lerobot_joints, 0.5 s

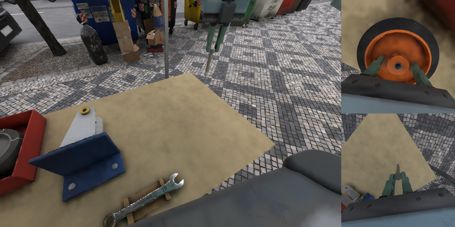R joints -27 143 76 73 112 -102 -130, 585 -281 266, 1 0 -100, -26 -97 -1, 18. L joints 123 121 -90 132 -90 90 -137, 238 525 50, 0 0 -100, 54 -84 0, 76. Torso joints 327. Base. Camera 214 -22 424, 63 -19 -76, -29 -96 0
{"right_j1.pos": -26.7, "right_j2.pos": 142.8, "right_j3.pos": 76.1, "right_j4.pos": 72.9, "right_j5.pos": 111.8, "right_j6.pos": -101.7, "right_j7.pos": -129.9, "right_grip.pos": 16, "left_j1.pos": 122.7, "left_j2.pos": 121.1, "left_j3.pos": -90.4, "left_j4.pos": 131.5, "left_j5.pos": -90.0, "left_j6.pos": 90.1, "left_j7.pos": -136.5, "left_grip.pos": 69, "t1.pos": 327.4, "forward.pos": 0.0, "left.pos": 0.0, "turn_left.pos": 0.0}

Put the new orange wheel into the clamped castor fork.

{"right_j1.pos": -26.6, "right_j2.pos": 142.8, "right_j3.pos": 76.1, "right_j4.pos": 72.9, "right_j5.pos": 111.8, "right_j6.pos": -101.7, "right_j7.pos": -129.9, "right_grip.pos": 0, "left_j1.pos": 122.6, "left_j2.pos": 121.1, "left_j3.pos": -90.4, "left_j4.pos": 131.5, "left_j5.pos": -90.0, "left_j6.pos": 90.1, "left_j7.pos": -136.5, "left_grip.pos": 38, "t1.pos": 327.5, "forward.pos": 0.0, "left.pos": 0.0, "turn_left.pos": 0.0}
